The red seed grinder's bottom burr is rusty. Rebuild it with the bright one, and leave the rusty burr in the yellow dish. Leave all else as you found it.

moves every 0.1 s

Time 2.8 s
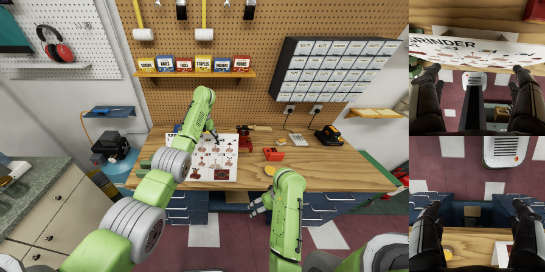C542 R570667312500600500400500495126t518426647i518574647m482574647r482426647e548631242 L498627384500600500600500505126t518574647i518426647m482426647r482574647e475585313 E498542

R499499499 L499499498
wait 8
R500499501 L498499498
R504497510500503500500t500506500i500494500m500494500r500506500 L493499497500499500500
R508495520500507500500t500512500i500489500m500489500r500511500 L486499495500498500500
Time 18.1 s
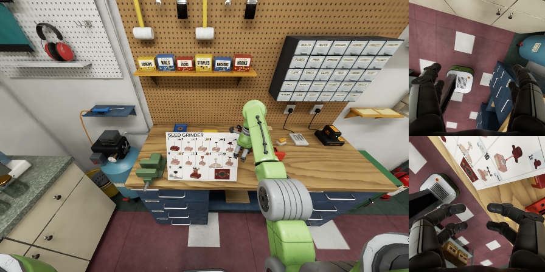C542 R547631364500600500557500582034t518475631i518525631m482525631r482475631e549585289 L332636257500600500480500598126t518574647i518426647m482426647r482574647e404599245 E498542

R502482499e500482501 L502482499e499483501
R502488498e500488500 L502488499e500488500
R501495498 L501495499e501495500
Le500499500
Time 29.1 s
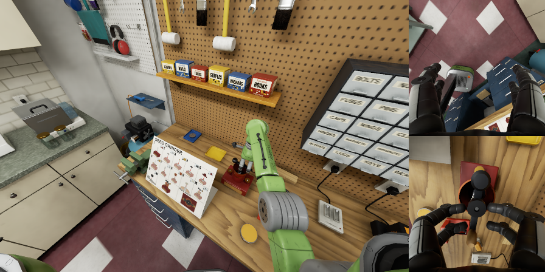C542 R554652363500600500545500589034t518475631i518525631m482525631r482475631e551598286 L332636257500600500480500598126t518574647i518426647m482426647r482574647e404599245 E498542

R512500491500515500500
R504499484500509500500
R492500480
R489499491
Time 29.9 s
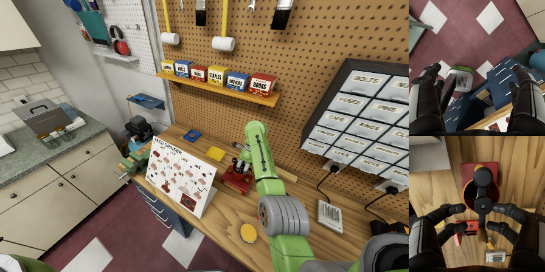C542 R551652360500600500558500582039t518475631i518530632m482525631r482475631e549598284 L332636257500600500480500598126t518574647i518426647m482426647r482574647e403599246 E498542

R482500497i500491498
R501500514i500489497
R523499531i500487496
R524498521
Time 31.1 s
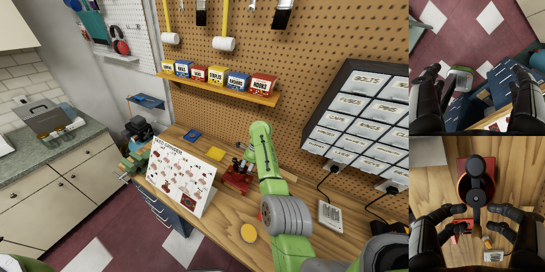C542 R555652358500600500557500582031t519477630i518525631m482525631r482475631e551599281 L332636257500600500480500598126t518574647i518426647m482426647r482574647e403599245 E498542

R489498501t500498501
R491499511
R488499510t500498501i500494498
R484500503i500492498
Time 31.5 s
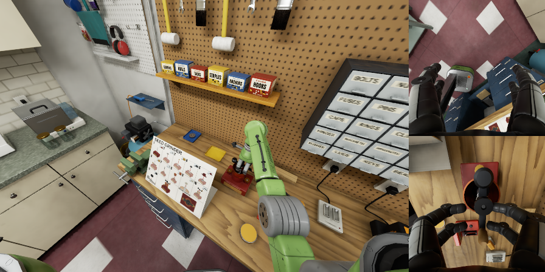C542 R552651360500600500558500582039t519476631i518531632m482525631r482475631e550598284 L332636257500600500480500598126t518574647i518426647m482426647r482574647e403599246 E498542

R484500499i500491497
R495499506i500489497
R509499514i500488497
R517498507i500491497
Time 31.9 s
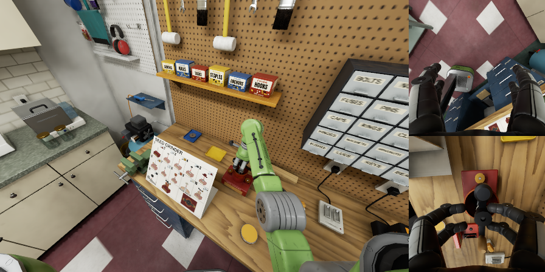C542 R550651363500600500557500582032t519475631i518523630m482525631r482475631e550597287 L332636257500600500480500598126t518574647i518426647m482426647r482574647e404599245 E498542

R518500494i500499500
R511500491i500504501
Ri500505502
R501499498
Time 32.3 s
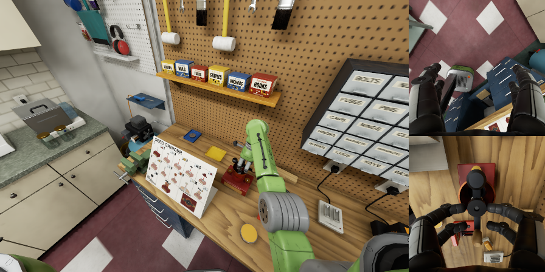C542 R553651362500600500557500582032t519475631i518524630m482525631r482475631e551598285 L332636257500600500480500598126t518574647i518426647m482426647r482574647e403599245 E498542

hold
hold
hold
hold
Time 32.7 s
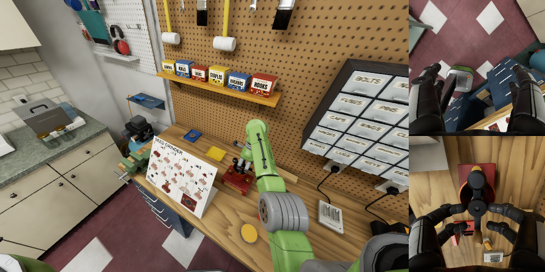C542 R554651362500600500557500582034t519475631i518525631m482525631r482475631e551598285 L332636257500600500480500598126t518574647i518426647m482426647r482574647e404599245 E498542

hold
R502499499
R502499499
hold
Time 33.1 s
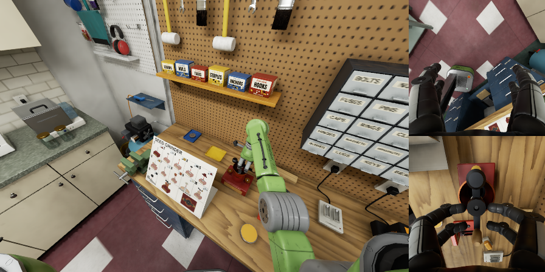C542 R554651362500600500557500582034t519475631i518525631m482525631r482475631e551598285 L332636257500600500480500598126t518574647i518426647m482426647r482574647e404599245 E498542

hold
R508500497
R512501494
R504501486501499500500
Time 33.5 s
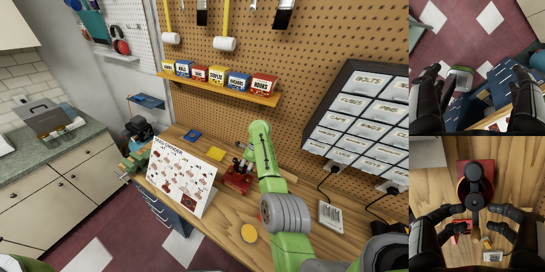C542 R557651361500600500557500582034t519475631i518525631m482525631r482475631e552598284 L332636257500600500480500598126t518574647i518426647m482426647r482574647e404599245 E498542

R493500481
R490499491
R492499505i500499500
R491500511
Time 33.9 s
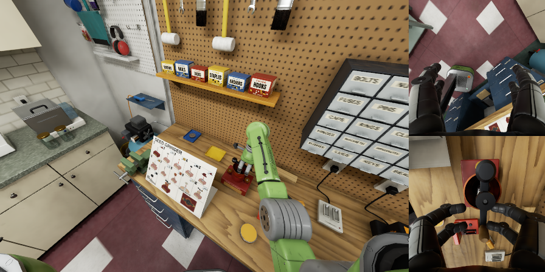C542 R554651359500600501557499582038t519475631i518529632m482525631r482475631e551599282 L332636257500600500480500598126t518574647i518426647m482426647r482574647e403599246 E498542

R487500509i500494498
R482500501
R483500497i500492497
R502500514i500490497
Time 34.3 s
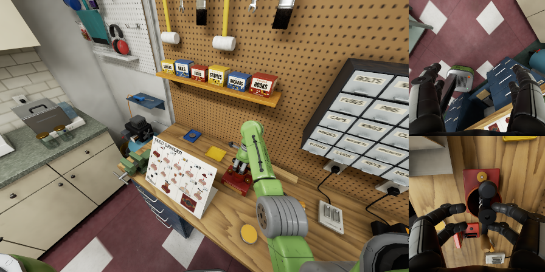C542 R548651360500600501557499582041t519475631i518532632m482525631r482475631e549598282 L332636257500600500480500598126t518574647i518426647m482426647r482574647e403599244 E498542

R522499532i500488496
R522498521i500494498
R512500497500500500500i500501501
R510500486i500503502
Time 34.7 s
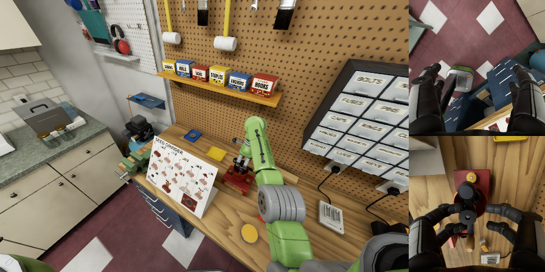C542 R554651366500600500556500583034t519472632i518522630m482525631r482475631e552596290 L333636257500600500480500598126t518574647i518426647m482426647r482574647e405599245 E498542

R514500487i500503502
R520500494t499505498i500502501
R521500498t499507498
R503500485t500509497i500501500
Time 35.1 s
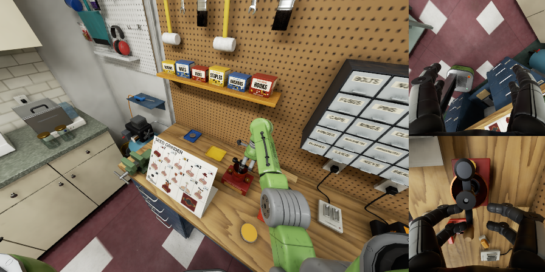C542 R559651364500600500556499583036t518473631i518525631m482525631r482475631e553597289 L332636258500600500480500598126t518574647i518426647m482426647r482574647e404599246 E498542

R482501471t500508497
R480500481t500502499
R489498501t500498501
R491499511i500497499
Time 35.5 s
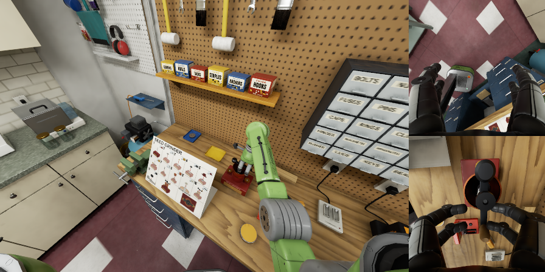C542 R553651359501600500557499582037t518477630i518530632m482525631r482475631e550599282 L332636257500600500480500598126t518574647i518426647m482426647r482574647e403599246 E498542

R488499509t500498501i500495498
R483500501i500493498
R483500498i500491497
R502500515i500489497
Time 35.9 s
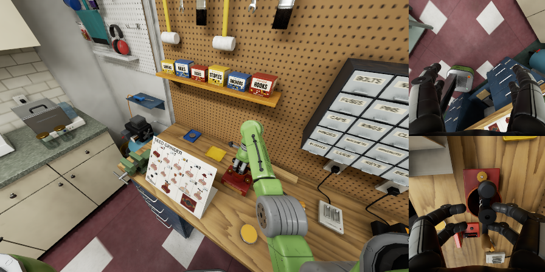C542 R548651360500600500557500582039t518475631i518530632m482525631r482475631e549598282 L332636257500600500480500598126t518574647i518426647m482426647r482574647e404599245 E498542

R522499532i500487496
R523498521i500494498
R512500497i500501501
R510500486i500504502
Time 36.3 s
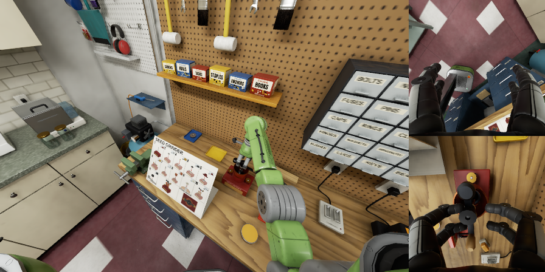C542 R554651367500600500556500583033t518472632i518521629m482525631r482474631e552596290 L332636257500600500480500598126t518574647i518426647m482426647r482574647e405599245 E498542

R515500487t500504499
R521500494
R520500498t501507498
R502501485t501509497
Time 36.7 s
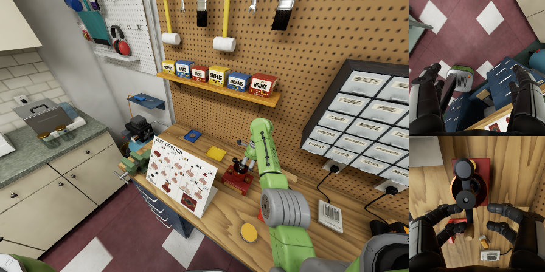C542 R559651364500600500556500583036t519473632i518525631m482525631r482475631e553597289 L332636258500600500480500598126t518574647i518426647m482426647r482574647e404599246 E498542

R482501472
R480500481t500503499
R489498501t499498501
R491499510t499497501i500497499
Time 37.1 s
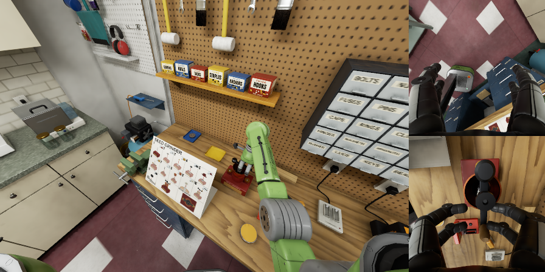C542 R553651359501600500557499582036t518477630i518530632m482525631r482475631e551599282 L332636257500600500480500598126t518574647i518426647m482426647r482574647e403599246 E498542

R488499509i500495498
R483500501i500493498
R483500498i500491497
R501500515i500489497
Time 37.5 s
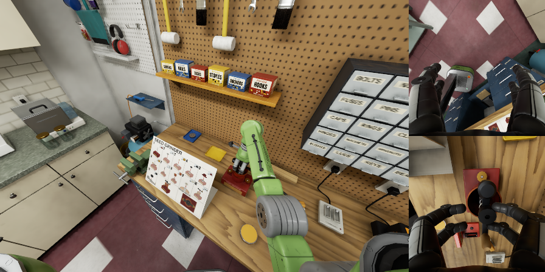C542 R548651360500600500557500582039t518475631i518530632m482525631r482475631e549598282 L332636257500600500480500598126t518574647i518426647m482426647r482574647e404599245 E498542

R522499532i500487496
R523498521i500494498
R512500497i500501501
R510500486i500504502
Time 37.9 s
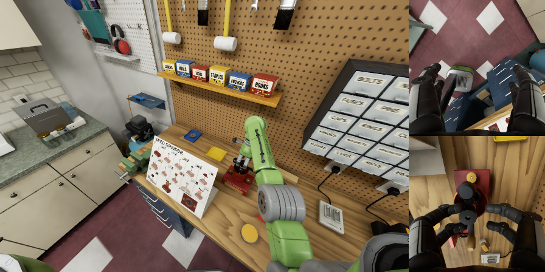C542 R554651366500600500556500583034t518472631i518522630m482525631r482475631e552596290 L333636257500600500480500598126t518574647i518426647m482426647r482574647e405599245 E498542

R515500487t500504499
R521500494
R520501498t500507498
R502500485t501509498
